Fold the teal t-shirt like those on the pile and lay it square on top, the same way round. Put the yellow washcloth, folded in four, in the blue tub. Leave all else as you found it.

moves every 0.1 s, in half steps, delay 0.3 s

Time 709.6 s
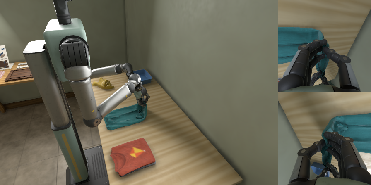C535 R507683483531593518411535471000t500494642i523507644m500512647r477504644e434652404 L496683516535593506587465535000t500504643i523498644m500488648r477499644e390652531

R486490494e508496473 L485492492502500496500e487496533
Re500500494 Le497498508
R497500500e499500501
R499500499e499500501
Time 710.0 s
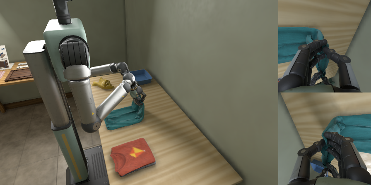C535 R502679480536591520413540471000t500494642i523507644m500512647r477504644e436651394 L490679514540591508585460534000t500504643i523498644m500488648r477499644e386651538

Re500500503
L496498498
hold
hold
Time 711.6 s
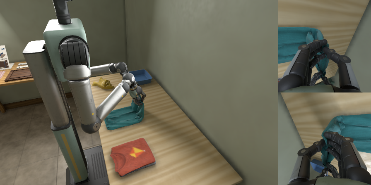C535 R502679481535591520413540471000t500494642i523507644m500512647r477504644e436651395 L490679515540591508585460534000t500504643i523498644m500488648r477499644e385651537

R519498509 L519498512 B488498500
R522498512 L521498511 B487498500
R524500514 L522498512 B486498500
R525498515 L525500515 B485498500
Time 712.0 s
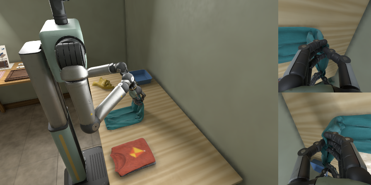C535 R502679480536591520414541471000t500494642i523507644m500512647r477504644e434651396 L490679514540591508585460534000t500504643i523498644m500488648r477499644e384652532

R525498515 L525498515 B484498499
R524498514500500500500 L524498514 B484498499
R525498512 L525498512 B484498500
R525498512 L526498514 B484498500
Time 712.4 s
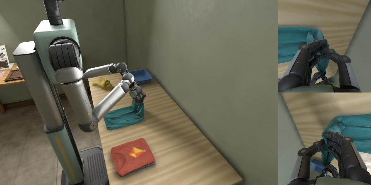C535 R502679481536591520414541471000t500494642i523507644m500512647r477504644e431651398 L490679514540591508585460534000t500504643i523498644m500488648r477499644e383652527

R525498515 L525498515 B485497500
R524498514 L522498512 B486497500
R522498512 L522498512 B487498500
R519498509 L518500511 B488499500
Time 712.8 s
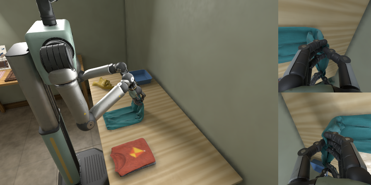C535 R502679480536591520413541471000t500494642i523507644m500512647r477504644e428651400 L490679514540591508585460534000t500504643i523498644m500488648r477499644e382652522

R515498510 L515498510 B489499500
R512498508 L514498509 B491499500
R511498506 L511498506 B493499500
R507498505 L506498503 B495499500
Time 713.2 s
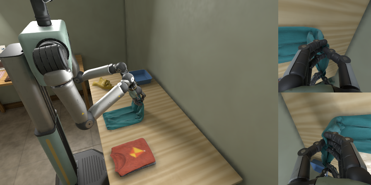C535 R502679480536591520413541471000t500494642i523507644m500512647r477504644e426651401 L490679514540591508585460534000t500504643i523498644m500488648r477499644e381651519

R504498502 L504498502 B497499500
R500498500
hold
hold
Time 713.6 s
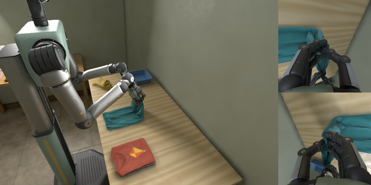C535 R502679480536591520413541471000t500494642i523507644m500512647r477504644e425650402 L490679514540591508585460534000t500504643i523498644m500488648r477499644e381651517

hold
hold
hold
R485484492501500499500 L483484494
R469468487 L468470486500500497500
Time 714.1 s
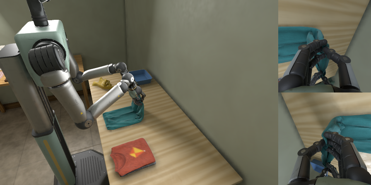C535 R502679480536591520413541471000t500494642i523507644m500512647r477504644e425650401 L490679514540591508585460534000t500504643i523498644m500488648r477499644e381651517

R461466484500500497500 L461466482502500496500
R460474483500500497500 L458474481502498496500
R461482482500502497500 L458482481502498496500
R460490483503502497500 L458490481
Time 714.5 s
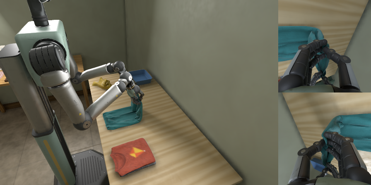C535 R497674478537590521414542471000t500494642i523507644m500512647r477504644e422651399 L485674512541591508584458534000t500504643i523498644m500488648r477499644e377652517

R457498483503500497500 L455498481501500499500
R453506478500500497500 L451506480500500497500
R450512478500500497500 L447512478500500497500
R450516478500500497500 L449516477502500496500
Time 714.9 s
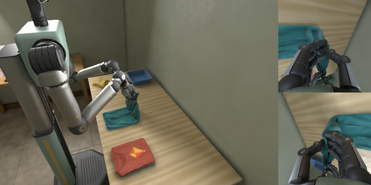C535 R488672474539589522415544472000t500494642i523507644m500512647r477504644e419651391 L476672508543590510583456534000t500504643i523498644m500488648r477499644e369652521

R451520480500500497500 L450520478
R454522480502500496500 L454522480500500497500
R457522483 L457522480500500497500
R460522483503500497500 L461522482502500496500
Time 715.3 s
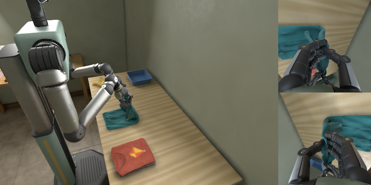C535 R478676470542588521416546473000t500494642i523507644m500512647r477504644e422648377 L465675503546588511582453534000t500504643i523498644m500488648r477499644e361649534

R461524487503498497500 L461526482502500496500
R464528487502498496500 L462528483502500496500
R462530489502500496500 L464530482502502496500
R465532486503500497500 L467532482502502496500
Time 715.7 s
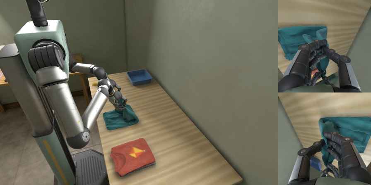C535 R469681466544587523417549473000t500494642i523507644m500512647r477504644e435640364 L456681499548587512580451533000t500504643i523498644m500488648r477499644e364641554

R464534487501500499500 L467534482499500496500
R461536487501500499500 L465536483499500496500
R461538487503500497500 L462538483502500496500
R461542484502500496500 L462540483502500496500
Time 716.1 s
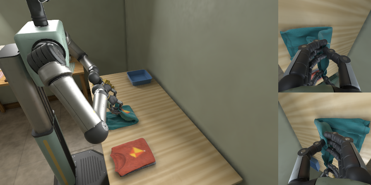C535 R462688463547585524419552474000t500494642i523507644m500512647r477504644e458625364 L449688496551585513579448533000t500503642i523498644m500487648r477499644e384626569

R461546484502500496500 L462544483502500496500
R461546484502500496500 L464544484502500496500
R467542485502500496500 L467542487502500496500
R469538485500500494500 L471538489502500496500
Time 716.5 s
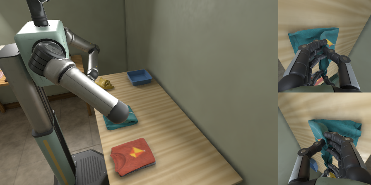C535 R455697460551582525421556475000t500494642i523507644m500512647r477504644e478611383 L441697493555583514576444533000t500503642i523498644m500487648r477499644e410614567

R475534488500502494500 L475534491503500494500
R478530491502502496500 L479528492503500494500
R482526492502500496500 L482526492502500496500
R485524492500500494500 L485524492502500496500
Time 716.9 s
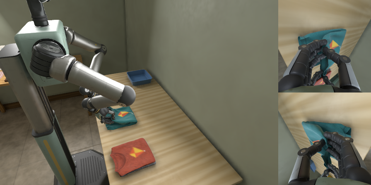C535 R449705458554580526423560477000t500494642i523507644m500512647r477504644e481610402 L436705491558580515574440532000t500503642i523498644m500487648r477499644e423612555

R487522495500500494500 L487520495503500494500
R490518495502500496500 L490516495503500494500
L494510497
R496502498
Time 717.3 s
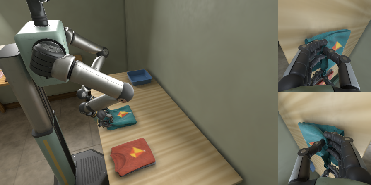C535 R446711456557577527426563477000t500494642i523507644m500512647r477504644e478612411 L433710490561577516571437531000t500503642i523498644m500487648r477499644e427614546

hold
hold
hold
hold
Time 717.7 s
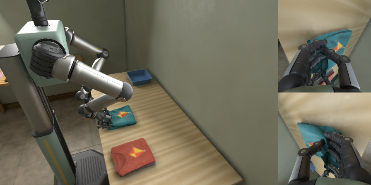C535 R446712456558577527426564478000t500494642i523507644m500512647r477504644e478613413 L432712489562576517570436530000t500503642i523498644m500487648r477499644e428615544

hold
hold
R499498499500500497500
hold
R499498499500500500500
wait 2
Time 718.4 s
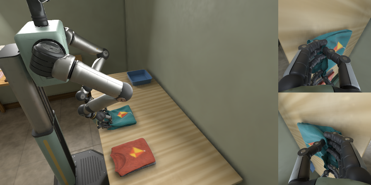C535 R446712456559576527427564478000t500494642i523507644m500512647r477504644e477613413 L432712489562576517571436530000t500503642i523498644m500487648r477499644e428615544

R497500500
hold
hold
hold
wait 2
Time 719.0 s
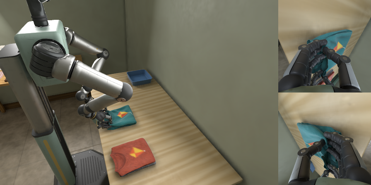C535 R446712456558576527427564478000t500494642i523507644m500512647r477504644e477613413 L432712489562576517570436530000t500503642i523498644m500487648r477499644e428615544

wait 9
R496498498497500506500 L496500498498500507500t500494497
R492498497495500513500t500501499i500503501m500495498r500504501 L492498497495500513500t500500499i500495501m500506497r500496501
R490498495495500515500t500491501i500508502m500502499r500511502 L490498498495500515500t500511502i500488502m500498498r500487502
R492498497495500515500t500485502i500512502m500507499r500514502 L490498495495500515500t500517503i500484502m500494499r500483502
R490498495494498514500t500485503m500508500r500512502 L490500495495502515500t500517503m500493500
R490498495494498514500t500490502m500506501r500507501 L492498497492502515500
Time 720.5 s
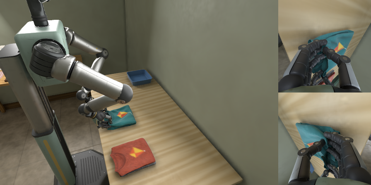C535 R444712456554580525423559476001t500494643i523508645m500512647r477506645e478614405 L431712489557580515574441532000t500504642i523496644m500487648r477497645e423616550

R492500497495498515500 L492498497492500515500t500505500e436518546
R493500495497500514500t500499500e481516441 L493498498494500514500m500499500e428522540
R494498497498500507500 L494500503r500499500
L499498501499502501500
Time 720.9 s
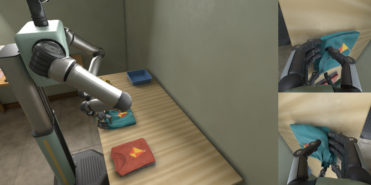C535 R443712455544587522417549473022t500480645i523519646m500519647r477519647e475617390 L430712488547587511581452534021t500520645i523482646m500481647r477482646e412619560

hold
L499500499
hold
R499498499
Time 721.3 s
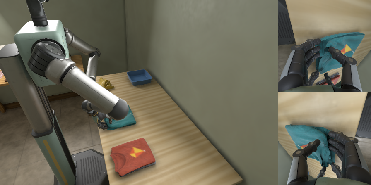C535 R442712455540589521415544472022t500479645i523519646m500520647r477519647e474618386 L429712488543590509583457534022t500521645i523481646m500481647r477481647e407620563

R497498500499500501500
R493502498495498510500 L493500495497500508500
R489504497495498518500 L490502493494500517500
R487502495494498520500 L485504495492502521500
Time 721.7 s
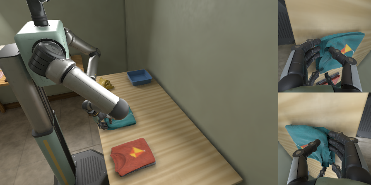C535 R442712455540589521415544472022t500479645i523519646m500520647r477519647e473619385 L429712488543590509583457534022t500521645i523481646m500481647r477481647e407620563

R485500495492498521500 L486502497494502520500
R486502494492498521500 L487500495494502520500
R488502492494498520500 L489500497492500518500
R486500494494500517500 L485500495495500515500
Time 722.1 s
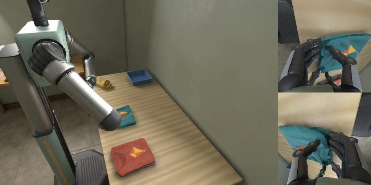C535 R439713454528595517410532469022t500479645i523519646m500520647r477519647e459629371 L426713487532595505588469535022t500521645i523481646m500481647r477481647e384631563

R482500492495500513500 L482500495497500511500
R476500492495500510500 L478498491495500510500
R475498491495500510500 L476498489495502510500
R478498493495500510500 L478498491497502511500
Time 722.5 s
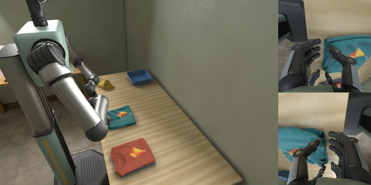C535 R436713453514598513407517467022t500479645i523519646m500520647r477519647e450635369 L423713486519598500592482535022t500521645i523481646m500481647r477481647e370640554

R483498494495498510500t500499500i500501500m500501500r500501500 L485496490497500508500t500501500i500499500m500499500r500499500e507516466
R489494497497498508500e507500513 L500488476494502503500e569492510
R493490498e514496512 L505486479496502501500e625458550
R497488500e514494512 L494492511501500504500e634438559
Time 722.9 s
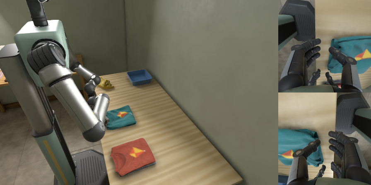C535 R431713451506599510406509466022t500479645i523519646m500520647r477519647e447637372 L418712484511599496593491535022t500521645i523481646m500481647r477481647e367644547

R497486500499500501500e517494512 L488494522503498506500e589450540
R496486498e521492514 L488490511500498506500e543476514
R493482501500500503500t500499500i500501500m500501500r500501500e533484518 L490484498t500501500i500499500m500499500r500499500e532484503
R493470501498500504500e572458537 L494470497498502504500e563466507
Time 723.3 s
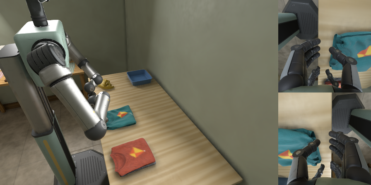C535 R430711450503600509406506466024t500479645i523520646m500520647r477520647e450636374 L418710483510599496594492534024t500522645i523480646m500480647r477480647e390635557

R497458500497500506500e594438552 L500458497498502504500t500502500i500498500m500499500r500499500e589446511
R504458499497500503500t500497500i500503500m500503500r500503500e579440547 L503458503500500503500t500503500i500497500m500497500r500497500e583444507
R506464497499500499500t500499500i500501500m500501500r500501500e557452535 L503464506t500502500i500498500m500499500r500499500e566452504
R507466496502500496500t500496500i500504500m500503500r500504500e544458527 L505466509502500496500t500504500i500496500m500496500r500496500e554456505
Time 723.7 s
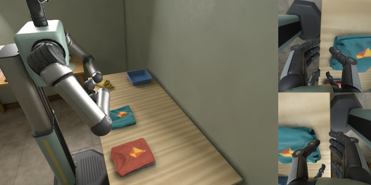C535 R429705450501600508406504466025t500478645i523521647m500521647r477521647e463628381 L416705483507600495594495535025t500522645i523480646m500479647r477479647e402628558

R513468499502500496500t500499500i500501500m500500499r500501500e539458521 L510468510503500494500t500501500i500499500m500499500r500499500e544458506
R520470501502500496500t500496500i500504500m500504500r500504500e536456518 L518472513502500496500t500504500i500496500m500495500r500496500e538456509
R528474501502500496500t500499500i500501500m500501500r500500499e535454511 L526474517502500496500t500501500i500499500m500499500r500499500e533452513
R535478503502500496500t500496500i500504500m500504500r500504500e532452506 L532478522502500496500t500505500i500496500m500496500r500496500e529450517
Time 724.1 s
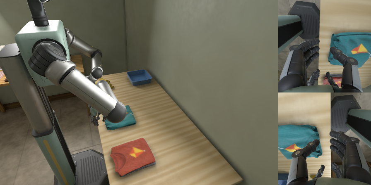C535 R431698450503600509406505466030t500476645i523523647m500523647r477523647e474619387 L418698485508600496594494535031t500525645i523476646m500477647r477477647e414618559

R538482503502500496500t500494500i500505500m500506500r500506500e530452503 L533480524502500496500t500505500i500495500m500495500r500495500e525448518
R523488501500500497500i500505500e520468501 L521488516t500505500e515466513
R507494499e506488500
R497498500r500501500 L497498500
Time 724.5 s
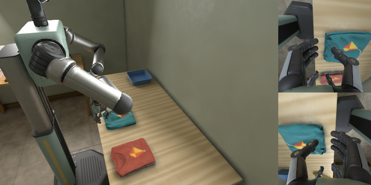C535 R438693450506599510406509466035t500473645i523526647m500526647r477526647e481609389 L424693489511599497593490535037t500528645i523473646m500473647r477474647e420607563

hold
hold
hold
hold
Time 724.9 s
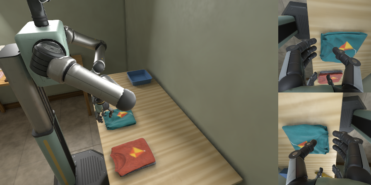C535 R440692451507599510406510466044t500468645i523530647m500530647r477530647e482607389 L426692491512599497593490535044t500532645i523470647m500470647r477470647e421606563

R497500500 L497500500
L497500500
hold
hold
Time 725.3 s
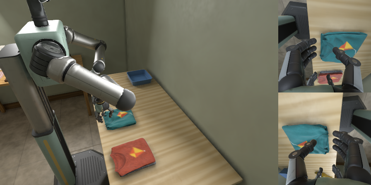C535 R440692451507599510406510466045t500468645i523530647m500531647r477530647e482607389 L426692491512599497593490535045t500532645i523470647m500469647r477470647e420606564

R500520506500500503500t500499500i500501500r500501500e503496503 L506522497500500503500t500501500i500499500r500499500e503496497
R502540514498500504500m500501500e504496507 L513542493498500504500m500499500r500498500e507496496
R505548517498500504500e498504507 L514548492497500506500e502504496
R505542514498500507500t500499500i500501500r500501500 L513544493497500506500t500501500i500499500m500498500
R501538510498500507500t500498500i500501500m500501500r500501500 L509538495497502508500t500502500i500499500
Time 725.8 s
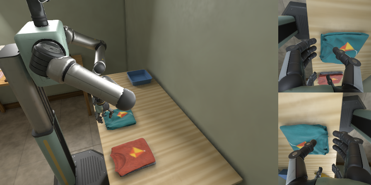C535 R441697452505599509406508466045t500468645i523531647m500531647r477531647e482607390 L427697490510599497593492535045t500532645i523469647m500469647r477469647e421606563

R501534507498500507500m500501500 L507534496498502507500
R500532503t500499500i500501500r500501500 L504530496498500504500t500501500i500499500
R501528504 L503528497
R500526503 L501526499499500501500
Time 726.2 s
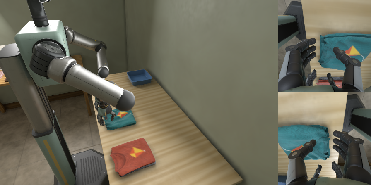C535 R441706455500600507406502466047t500466645i523532647m500532647r477532647e480610391 L430706489505600495594497535048t500534645i523468647m500468647r477468647e420608562

R501522501499500501500 L500522500
R500518500500500503500 L500518500
R499514501 L500516500499500501500
R497508500
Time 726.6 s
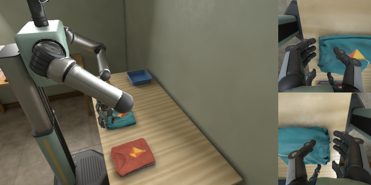C535 R442712455499600507406501466048t500466645i523532647m500532647r477532647e479612391 L430712489503600494594499535048t500534645i523468646m500468647r477468647e419611561

R497502500
L499500499
hold
R499500499 L499500499500500497500
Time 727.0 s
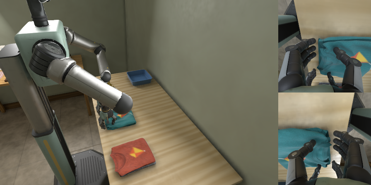C535 R442714456498600507406500466048t500466645i523532647m500532647r477532647e478613390 L431714489502600494594500535048t500534645i523468646m500468647r477468647e418612561

R499506499502500493500 L499506499502500493500
R499514499505500487500 L497514500505500487500
R497516500505502485500 L497516500506498486500
R499516499503502486500 L497514500506498486500
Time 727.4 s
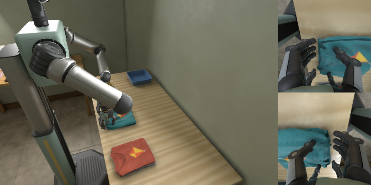C535 R442714455500600507406502466048t500466645i523532647m500532647r477532647e478614390 L431715489505600494594498534048t500534645i523468646m500468647r477468647e418612561

R499510499503500492500 L497510500
L497504500502500496500
hold
hold
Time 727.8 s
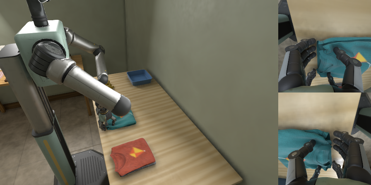C535 R442718455509599510406512467048t500466645i523532647m500532647r477532647e476616390 L431718489513599498593488535048t500534645i523468646m500468647r477468647e417615560

L500498500
hold
R499502501 L500502500
R499506501 L499506499
R499508499 L499508499
R500508500
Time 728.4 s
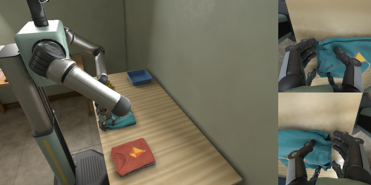C535 R442718455509599511406512467048t500466645i523532647m500532647r477532647e476616390 L431718489514599498593487535048t500534645i523468646m500468647r477468647e417615560

Lt500501500
R501504499 L500504500
L500502500i500498502m500499500
Ri500502502
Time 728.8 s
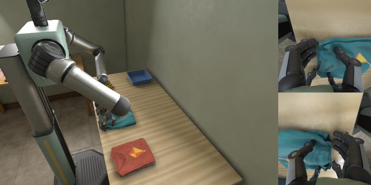C535 R442719456509599510406512467048t500466645i523531646m500532647r477532647e476617390 L431718489514599498593488535048t500534645i523469646m500468647r477468647e417615559

Rt500499500 Li500497502
hold
hold
Ri500503502
